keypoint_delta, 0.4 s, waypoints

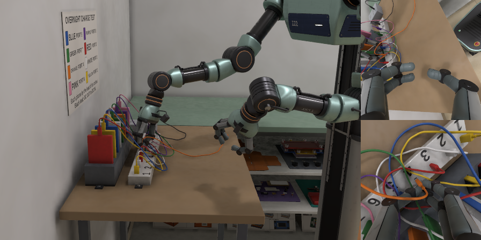R -131 470 1321, -26 93 -25, -55 -35 -76, 0, tips 0 -6 143, 12 10 147, -12 -3 143. L 147 400 1138, -31 78 54, 75 55 -37, 22, tips 0 20 129, 12 -19 130, -12 -19 131. Base. Camera 1398, 0 27 96, 100 -1 0

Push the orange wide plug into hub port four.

R501508502501500499501500499t500526483i500474486m500484490 L500500500496498502503503498i500500500m500501500 B500500500
